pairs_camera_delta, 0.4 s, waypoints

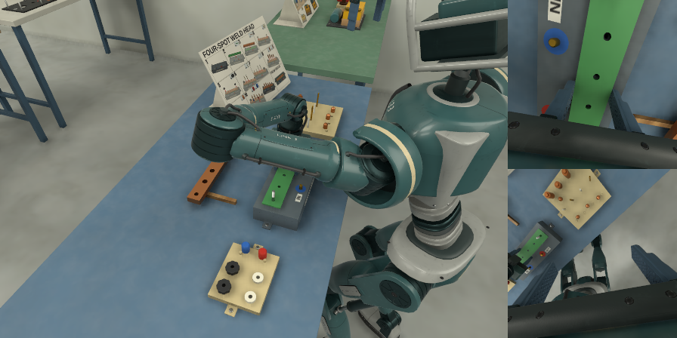R 321 -429 977, 1 74 68, 78 -43 46, 110. L 97 -3 995, 0 74 68, -94 -23 26, 51. Base. Camera 736, -1 -74 -68

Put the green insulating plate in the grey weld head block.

R: position x=+0 y=+0 z=+0 | L: position x=+0 y=+3 z=+3 grip=+12 | base forward=+0 left=+0 turn_left=+0.0
